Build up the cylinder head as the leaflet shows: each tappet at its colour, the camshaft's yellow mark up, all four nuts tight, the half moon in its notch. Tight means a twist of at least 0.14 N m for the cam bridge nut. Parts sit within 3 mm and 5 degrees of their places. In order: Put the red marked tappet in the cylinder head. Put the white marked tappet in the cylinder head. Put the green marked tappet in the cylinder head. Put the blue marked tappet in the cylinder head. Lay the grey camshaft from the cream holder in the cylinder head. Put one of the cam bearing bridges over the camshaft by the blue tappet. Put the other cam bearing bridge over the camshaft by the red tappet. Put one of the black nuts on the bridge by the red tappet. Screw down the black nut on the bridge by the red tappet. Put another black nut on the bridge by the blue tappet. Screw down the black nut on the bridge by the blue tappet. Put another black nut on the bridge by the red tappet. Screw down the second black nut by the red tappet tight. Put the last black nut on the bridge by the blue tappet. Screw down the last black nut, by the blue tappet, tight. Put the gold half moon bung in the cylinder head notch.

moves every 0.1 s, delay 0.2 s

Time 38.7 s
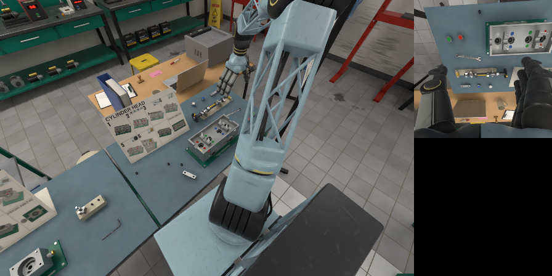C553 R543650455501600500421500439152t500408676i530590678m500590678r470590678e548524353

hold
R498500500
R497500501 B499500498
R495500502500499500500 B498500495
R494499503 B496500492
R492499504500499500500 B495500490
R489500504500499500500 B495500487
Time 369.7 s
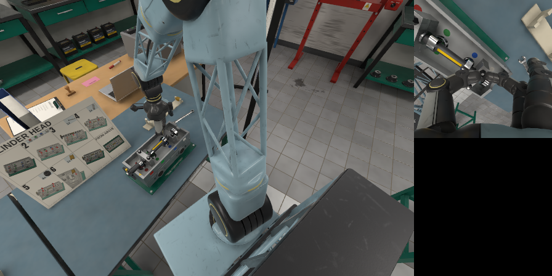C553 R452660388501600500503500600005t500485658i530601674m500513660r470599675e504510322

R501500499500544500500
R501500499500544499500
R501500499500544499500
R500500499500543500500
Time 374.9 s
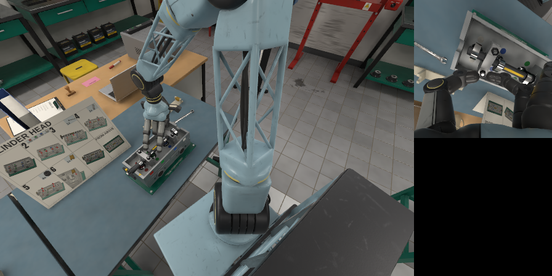C553 R452660388501600500481500402013t500481658i530624657m500517661r470624657e517512333

Rt500502500m500498500
R500500500500501500500t500505500m500494500
R500500501500502500500t500505500
Rt500505500m500494500
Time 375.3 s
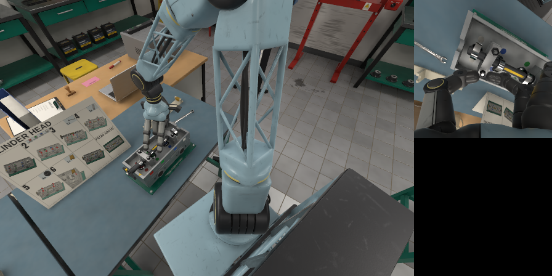C553 R452660388501600500480500402011t500482658i530624657m500516661r470624657e517512333

R500500501500505500500t500499500m500498499
R500500501500521500500t500501498i500498501m500494496r500498502
R500500501500538500500i500496504m500493496r500495504
R500500501500546500500t500502498i500493506r500493506
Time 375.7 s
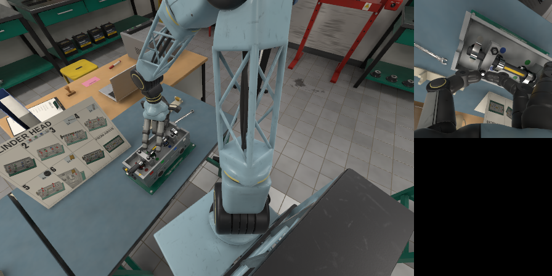C553 R452660388501600500467500405007t500484658i530624658m500514661r470624657e516512333

R500500501501547500500i500492506r500492506
R500500501501547500500t500503498i500492506m500492496r500492506
R500500501500546500500i500492506m500491495r500492506
R501500501500546500500t500504498i500492505m500490495r500492505
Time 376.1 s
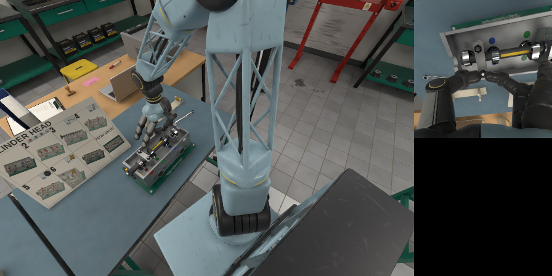C553 R452660388501600500416501446006t500484657i530615665m500513661r470615664e513511329

R501500501500546500500t500505498i500492505r500492505
R501500501500546500500t500505497i500493504m500489494r500492505
R501500501500546500500i500492505r500492505
R501500500500546500500i500492504r500492504
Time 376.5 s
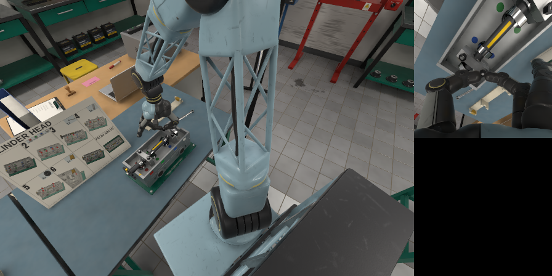C553 R452660388500600500400501509006t500485658i530606671m500513661r470606671e510511327

R501500500500546500500r500493503
R501500501500546500500i500496502r500495502
R500500500500546499500i500497501r500497502
R500500500500546499500
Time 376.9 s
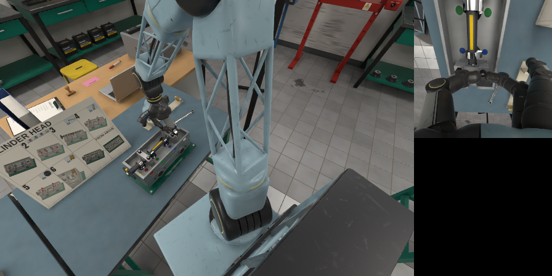C553 R452660388500600500428500569006t500484658i530598675m500513661r470597675e507510325

R500500500500546500500
R501500500500545500500
R500500500500545500500
R500500500500546500500
